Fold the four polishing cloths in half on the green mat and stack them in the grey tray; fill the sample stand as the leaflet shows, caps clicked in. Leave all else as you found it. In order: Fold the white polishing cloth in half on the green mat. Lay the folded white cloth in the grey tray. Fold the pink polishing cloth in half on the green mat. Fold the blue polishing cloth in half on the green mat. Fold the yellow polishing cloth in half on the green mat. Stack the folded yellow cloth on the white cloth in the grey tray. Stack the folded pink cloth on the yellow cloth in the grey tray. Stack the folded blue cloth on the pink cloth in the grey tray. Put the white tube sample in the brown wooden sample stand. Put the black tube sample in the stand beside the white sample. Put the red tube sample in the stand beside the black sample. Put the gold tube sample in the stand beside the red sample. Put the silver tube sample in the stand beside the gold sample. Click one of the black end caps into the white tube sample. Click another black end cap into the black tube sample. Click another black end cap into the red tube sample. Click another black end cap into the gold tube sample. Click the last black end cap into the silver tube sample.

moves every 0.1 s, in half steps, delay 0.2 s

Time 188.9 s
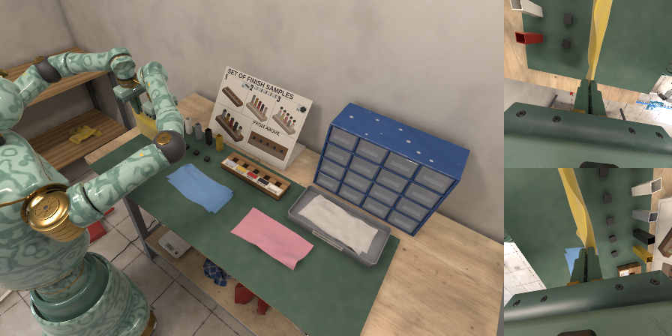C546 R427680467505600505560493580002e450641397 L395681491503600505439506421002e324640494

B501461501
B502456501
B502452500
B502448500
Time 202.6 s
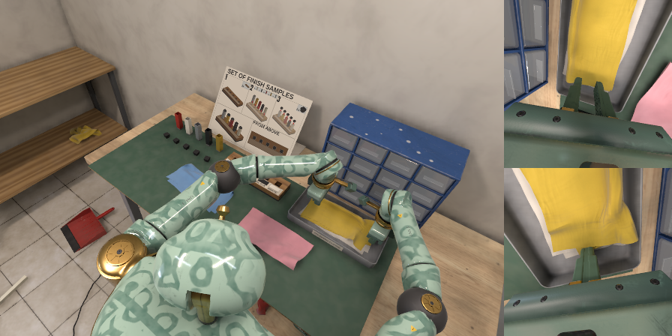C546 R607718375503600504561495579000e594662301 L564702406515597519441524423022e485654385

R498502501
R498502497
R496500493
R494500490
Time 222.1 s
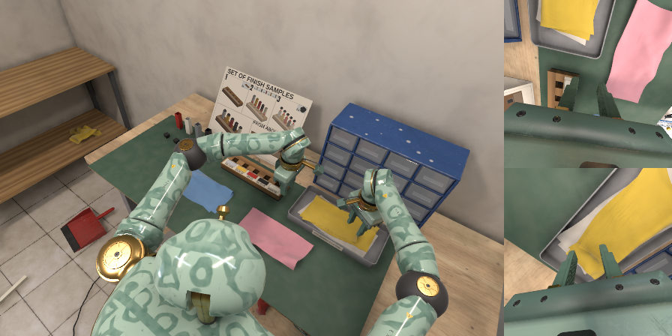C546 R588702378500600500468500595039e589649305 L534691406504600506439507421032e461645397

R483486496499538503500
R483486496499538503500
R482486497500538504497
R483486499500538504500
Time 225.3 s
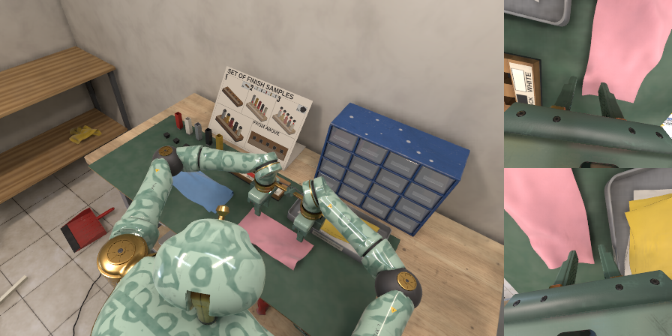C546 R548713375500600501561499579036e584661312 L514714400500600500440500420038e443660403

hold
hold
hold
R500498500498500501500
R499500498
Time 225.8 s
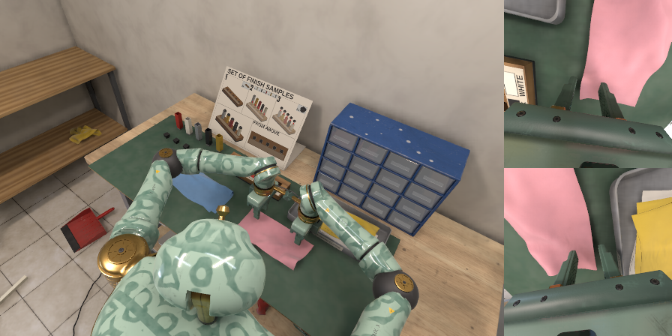C546 R547715375500600501561499579036e583662312 L514716400500600500439500420038e442661403

R499506498 L500506500
R499514498 L500514500
R500518500 L500518500
R500516500 L499516498500502500500
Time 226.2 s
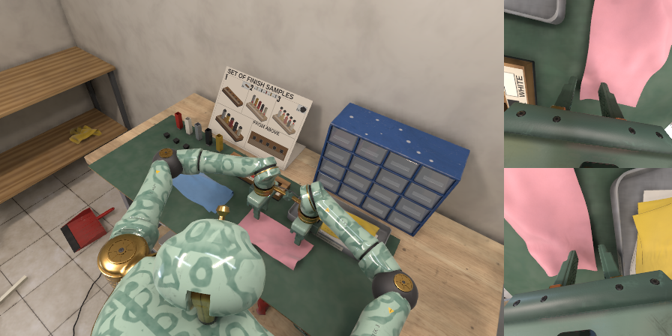C546 R547717375500600500561500579036e583663312 L514717400500600500439500420038e443661403

R500510500 L499510498
hold
hold
hold
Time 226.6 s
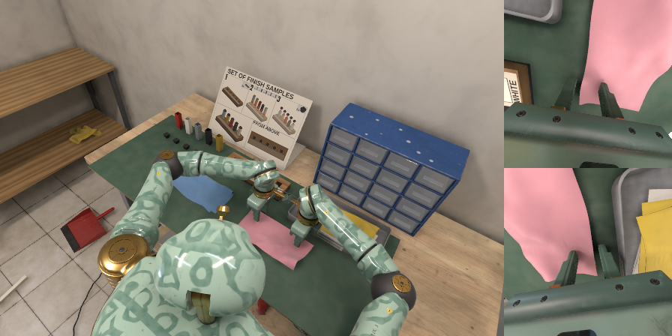C546 R547719375500600500561500579036e583665312 L514720400500600500439500421038e443663403

R499500498 L499500498
R499502498 L499504498
R499506498 L500506500
R500506500 L500506500
R500506500 L500506500
R500506500 L499506498
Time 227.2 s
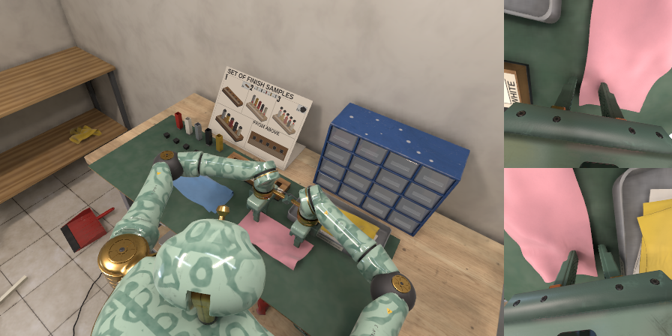C546 R547720375500600500561500579036e583665312 L514721400500600500439500421038e443663403

R499508498 L499506498
L499508498
R499506498499500498497 L499508498500500500495
L498506497
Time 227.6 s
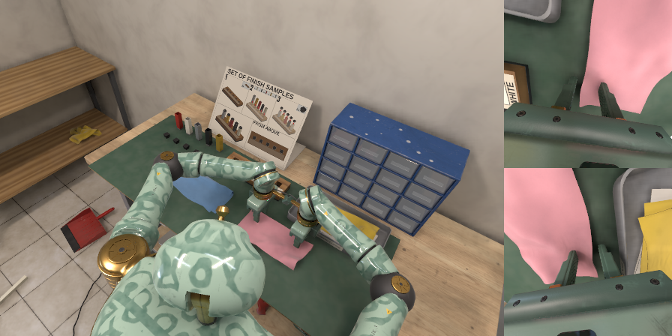C546 R547720375499600500561500579036e583666312 L514721400500600500439500421038e443664403

R498506497500500500492 L499506498500500500495
L499506498
R499506498500502500495 L499506498500500500495
R498506497 L496506498
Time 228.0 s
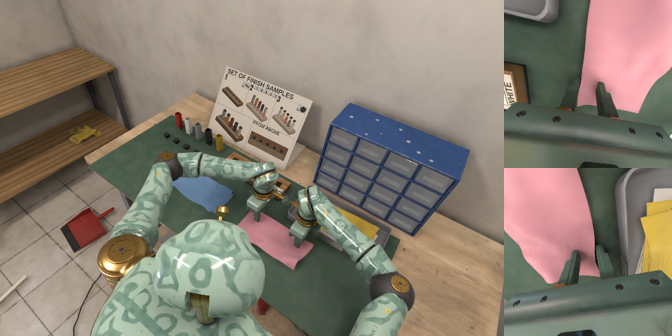C546 R547721375499600500561501579028e583666312 L514721399499600499439499421028e443664403

R499506498500500500495 L496506498502500499495
R498506497
R499506498502500499495 L497506499500500500495
R498506497 L496506498
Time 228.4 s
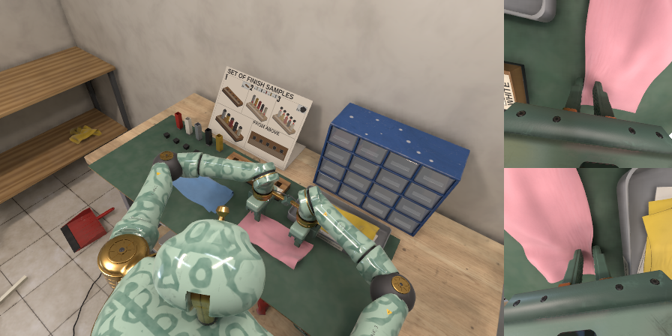C546 R546721374499600499561501579018e583666312 L513721399500600500439500421018e442664403

R498506497499500498496 L496506498500500500496
L495506496
R497506495500500500494 L495506496500500500494
R495506491500500500494 L494506494500500500494
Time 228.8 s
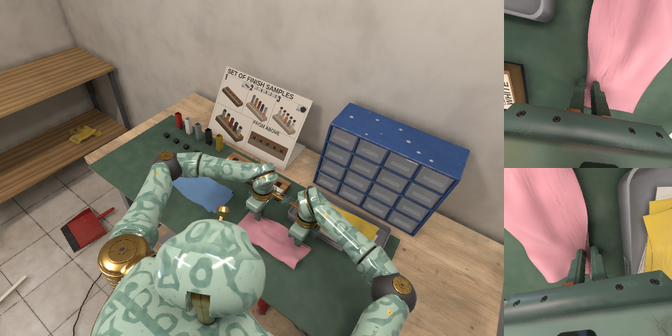C546 R546720374500600500561500579011e583666312 L513721399500600500439500421011e442664403

L493506493
R495506491
hold
hold
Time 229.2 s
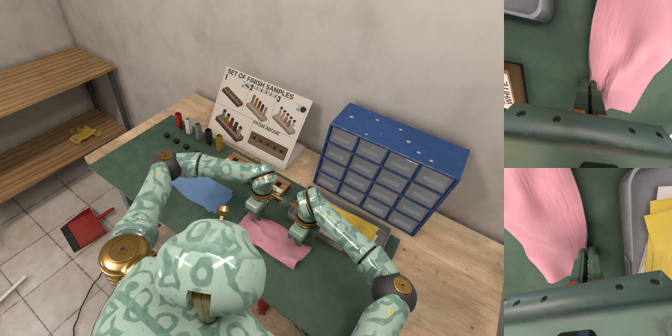C546 R546720374500600501561500579004e584666312 L513721398500600501439501421002e441664403

R497504495
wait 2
R496498493 L494498494
R493488493 L493490493
R492470491 L492472491498498501500
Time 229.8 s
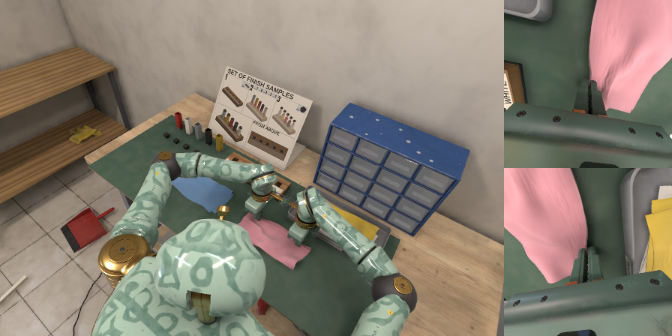C546 R546720373500600500561500579002e584666312 L513721398500600500439500421002e441664403

R492456491 L494458490
R495450491498498501500 L495448491
R494446494 L496446493
R498442497500500500500 L500442496
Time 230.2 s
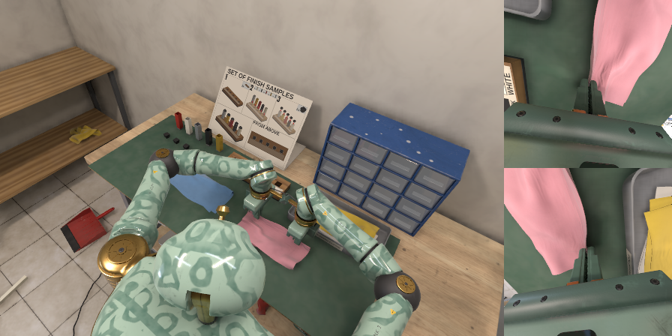C546 R544713371500600500561500579002e584661311 L511714396500600500439500420002e440660403

R501442497502500499500 L502442496
R505440497502500499500 L505440497502500499500
R507440496502500499500 L508442498
R508442498503500498500 L510444496503500498500
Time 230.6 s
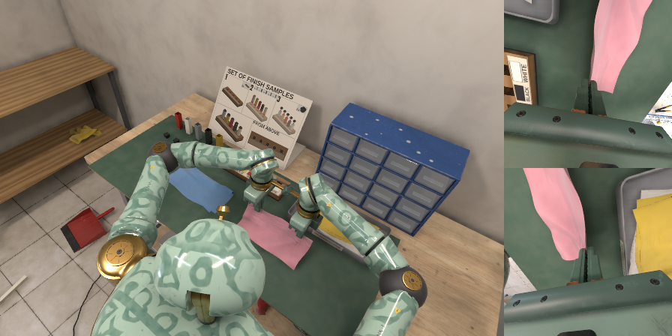C546 R544701371500600500561500580002e584653311 L512702396500600500439500420002e440653403

R511446495 L513446494
R515452493502500499500 L517450494502500499500
R523458491502500499500 L523456491502500499500
R532462487502500499500 L532462487
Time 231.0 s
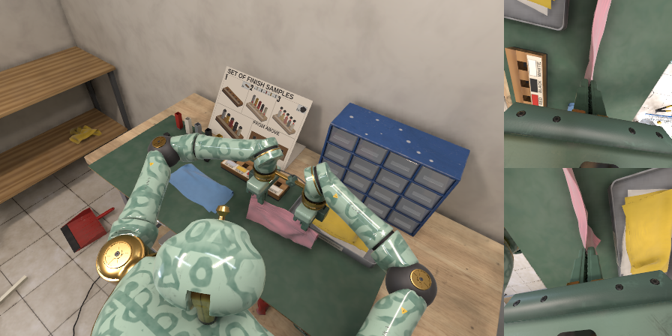C546 R547690370501600502561498580002e585646309 L515691395501600502439502420002e443646401

R541464482 L541464482502500499500
R549470480502500499500 L549472480502500499500
R551478480 L550480479502500499500
R551488483501500497500 L550488481502500499500
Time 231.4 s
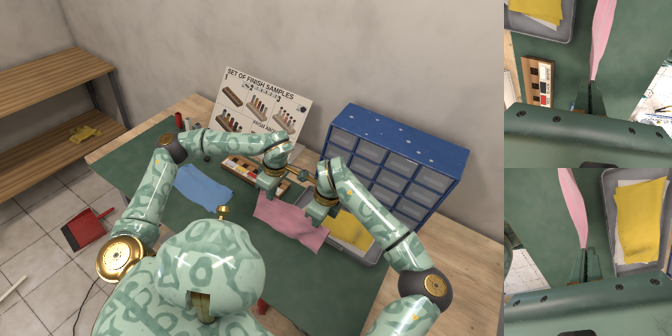C546 R555682367502600503561496580002e589641303 L523683392502600503439503420002e452642399

R551492483501500497500 L549492484
R552496485 L552496485
R553496486502500499500 L552496485501500497500
R551498488 L550498486
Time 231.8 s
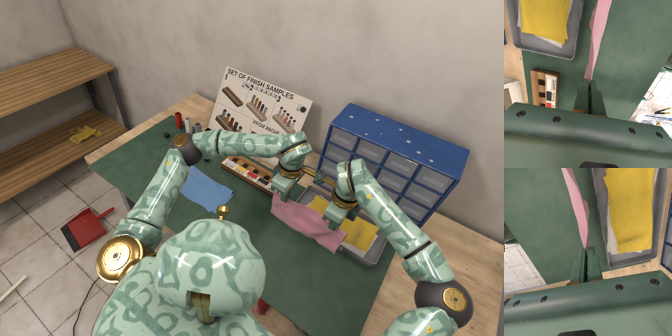C546 R566681364503600504560495580002e594640297 L533682389502600503440504420002e462640395

R547498488 L547498488503500498500
R536498490 L537498491
R526498493 L526498493
R512498497502500499500 L512498497
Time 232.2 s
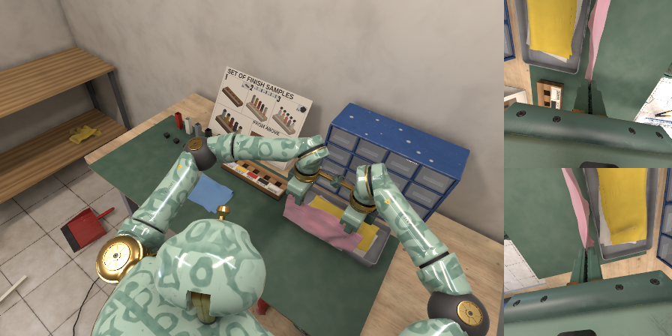C546 R575680361503600504560495580002e597640292 L543681386503600505440506421002e471639391

hold
hold
hold
hold
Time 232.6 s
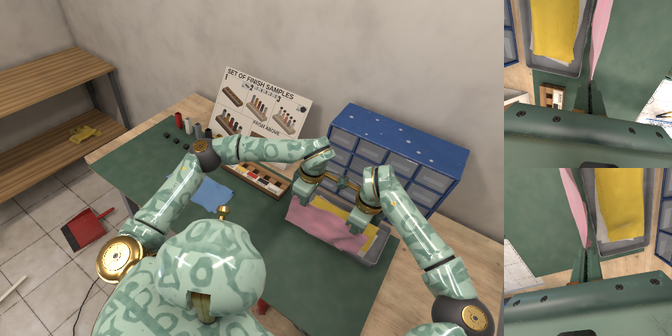C546 R577680361504600505560494580002e597640291 L545681386503600505440506421002e473639390

hold
hold
hold
hold
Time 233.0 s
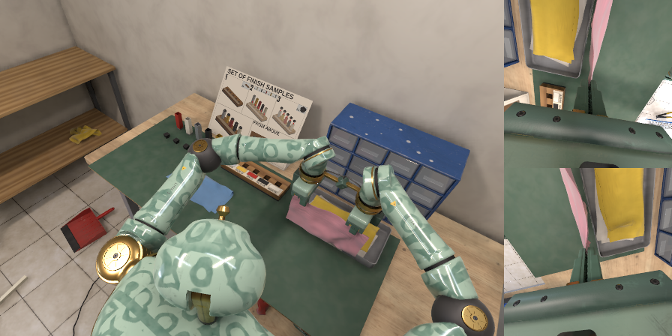C546 R577680361504600505560494580002e597640291 L545681386503600505440506421002e472639390

hold
hold
hold
hold
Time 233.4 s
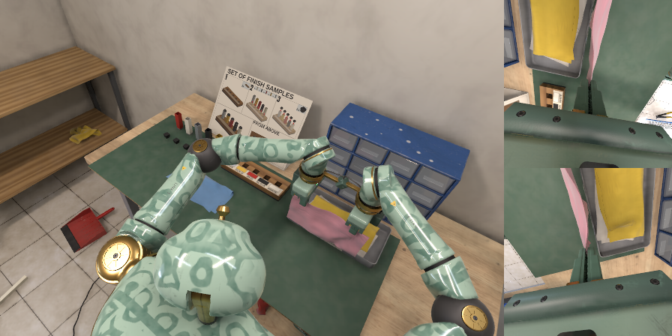C546 R577680361504600505560494580002e597640291 L545681386503600505440506421002e472639390

hold
R503498501 L503500501
R507498503 L507500503
R509500504 L510500505
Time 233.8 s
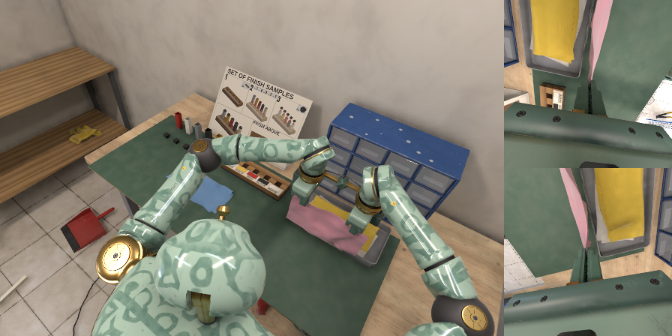C546 R577680361504600505560494580002e597640291 L545681386503600505440506421002e473639390

R510500505 L510498505
R511500507502502499500 L510498505501500497500
R511498507 L513498506
R514498508501500497500 L515500509502500499500
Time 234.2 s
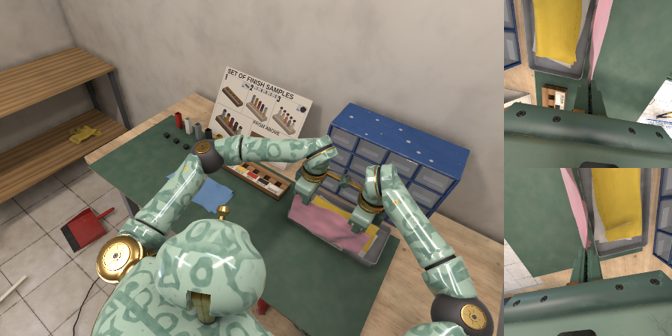C546 R579680363504600505561494579002e597640291 L547681387504600505440506421002e474639389

R518498510 L518500510502502499500
R519500512502500499500 L518500510
R517500513503500498500 L517500513502500499500
R517504513 L518502515503500498500
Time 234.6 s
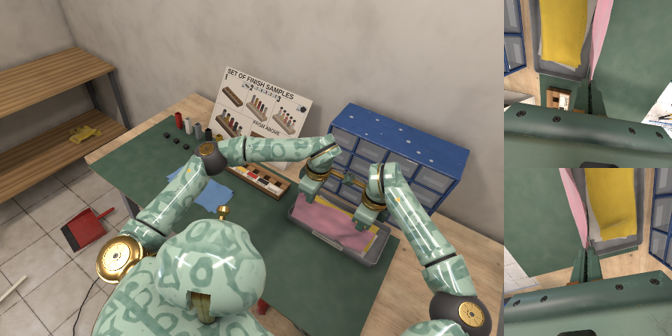C546 R583680365505600506561493579002e597640292 L551681390505600506439507421002e477639387

R517510513 L518508515
R518520515502502499500 L518520515
R518530515503502498500 L518530515502500496500
R518536517505500497500 L517534516
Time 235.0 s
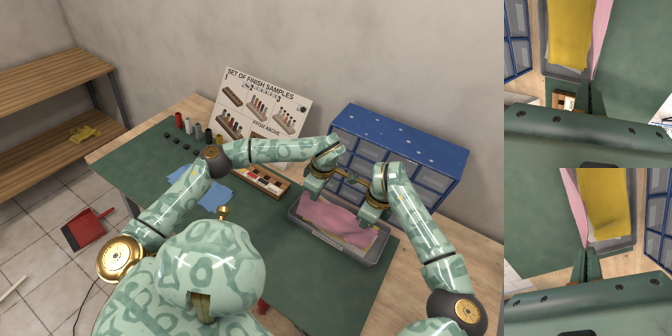C546 R587683368506600507561491579002e596641294 L555683393505600507439509421002e481641385

R516536518504500495500 L516536518504500495500
R517534520506500494500 L517536520507500496500
R518536522506500494500 L518534522509500495500
R519536523509500495500 L519534523507500493500
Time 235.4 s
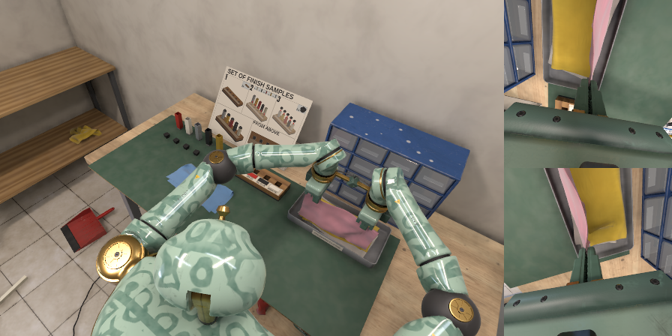C546 R591690372508599510561487578002e596646295 L558691397508599510439513421002e483646385

R518534526509500495500 L520534525507500493500
R520532525509500492500 L518534526507500493500
R520532525509500492500 L520532525510500494500
R519532523509500492500 L519530523510500494500
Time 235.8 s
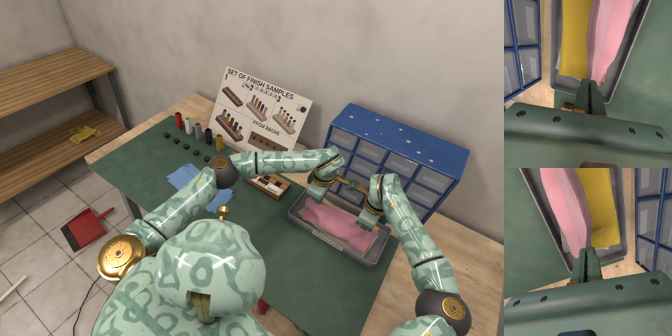C546 R595698377512598515560480577002e596651297 L563699402512598515440519422002e484651385

R517530525509500495500 L519530523507500493500
R516528523509500495500 L516528523507498493500
R515526521507500493500 L516526523507498493500
R517524520507500493500 L515524521507500493500
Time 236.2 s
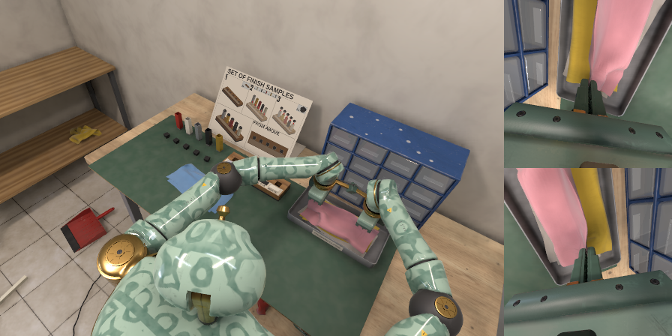C546 R599704382516596521559473576002e596656299 L567705407517596521441527424002e486655384

R516522518507500493500 L516522518509502495500
R512520516509500495500 L513520518509500495500
R511518514507500496500 L511516514507500496500
R510516513505500497500 L507516512504500495500
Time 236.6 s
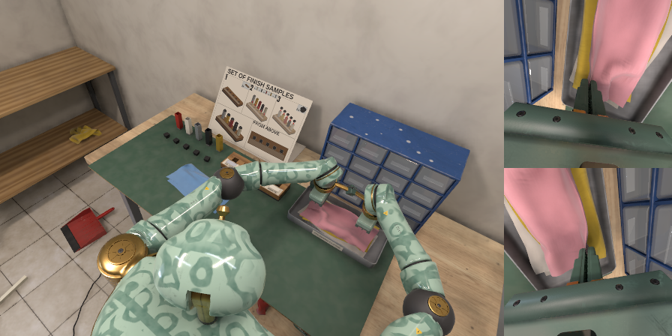C546 R602709387521594526558467575002e595660300 L570710411520594526442533425002e488659383

R507514512504500495500 L508514509504500495500
R507512507 L508512509
R506510506503500498500 L507510507503500498500
R506508506503500498500 L506508506503500498500
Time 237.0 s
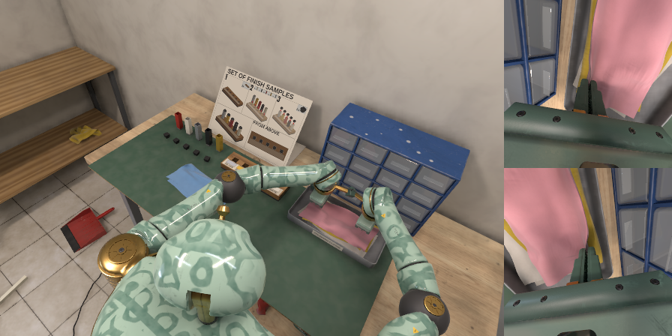C546 R604713389523593529557463574002e594662301 L572713414523593529443536426002e489661382

R503508505 L503508505503500498500
R502506503502500499500 L503506505
R502504503 L502504503502500499500
R503502501502500499500 L503502501
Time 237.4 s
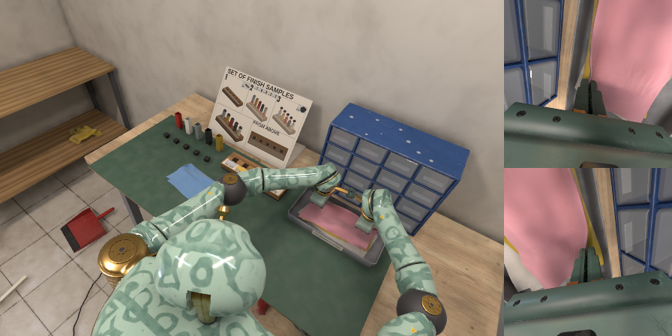C546 R605715390524592530557462573002e594664301 L573715415524592530444538427002e490663381

R500500500
hold
hold
R500500500500500500509 L497498499500500500509
R499498498
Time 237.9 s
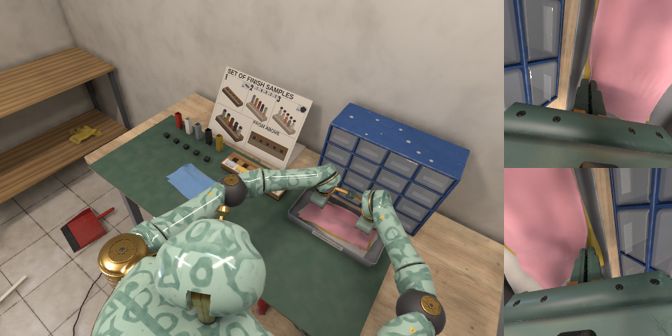C546 R605715391524592531556461573002e594664301 L573716416524592531444539427002e490663381

hold
L499498498
hold
L499498498
hold
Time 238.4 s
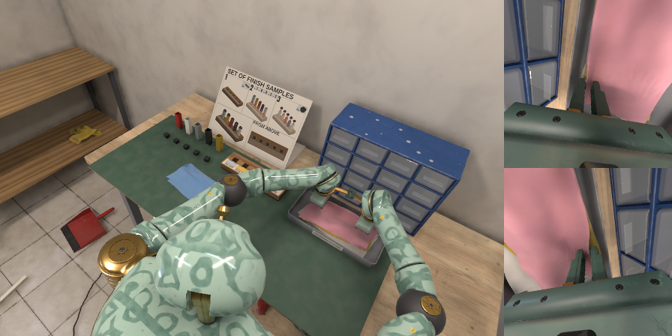C546 R605715391524592531556461573011e594664301 L573716415524592531444539427011e490663381

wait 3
R499498498500500500505 L499498498500500500505
hold
R499498498500500500506 L499496498500500500505
R497498499
R496496498
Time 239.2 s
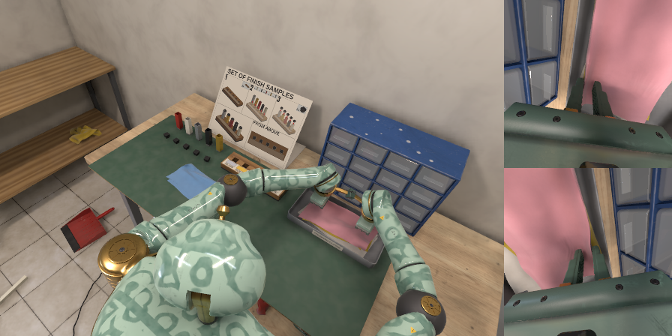C546 R605715390524592531556461573022e594664301 L573716415524592531444539427022e490663381

R496490498 L498492497
R497482495 L495482496
R495470491 L492470491
R490458487500500500503 L489458486500500500504
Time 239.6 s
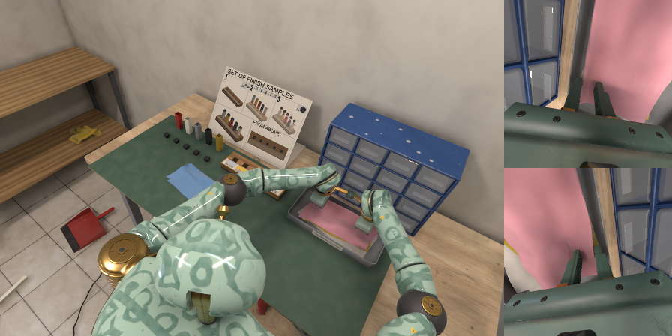C546 R605714390524592531557461573022e594663301 L573715415524592530444539427021e489662382

R483452480495500503500 L482452478495500503500
R473450472489498509504 L475450471489500509503
R465456463485498514500 L465456463484500512500
R459462457482500516500 L459462457482500516503
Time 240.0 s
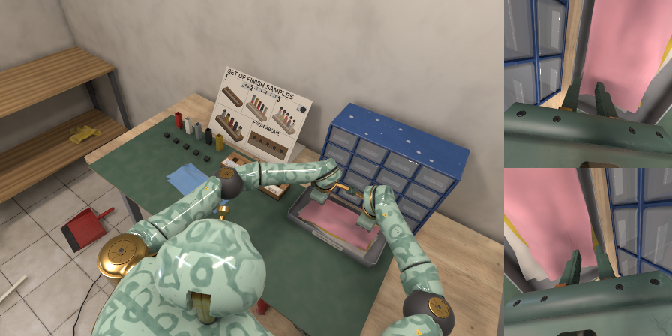C546 R602706387523593529557464574029e596657299 L570706412523593529443536426029e486656384

R456472454481500514500 L454472455483500515500
R454482455482500513505 L455482453484500512500
R455490453484500512500 L453492454484500512500
R455494453486500511500 L454494451484500512505
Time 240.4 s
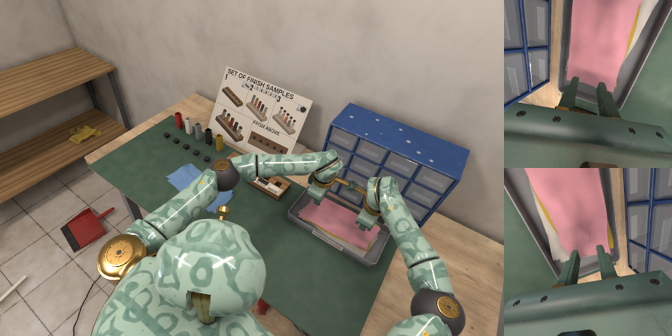C546 R594699378513598517559478578035e596652297 L562699403513598518441522423032e482651387

R455496453487500510500 L454496451486500511500
R453496454487500510503 L453496454487500510500
R460496461488500507500 L460498461489500509500
R472498473491500505500 L471500471493500507500
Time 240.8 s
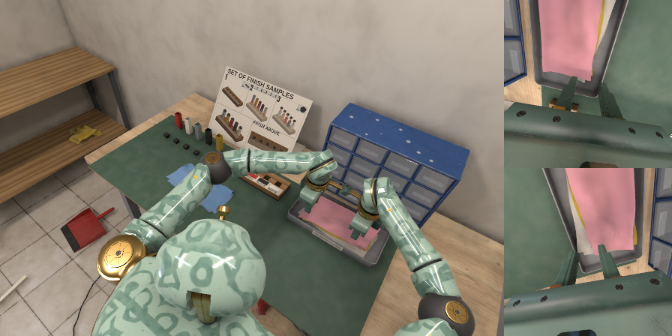C546 R585698369506600508560490579037e598650294 L552698394506600508439510421037e477649390

R485500483 L485500483
R493500493 L493500493
R498500497498500501500 L498500497498500501500
hold
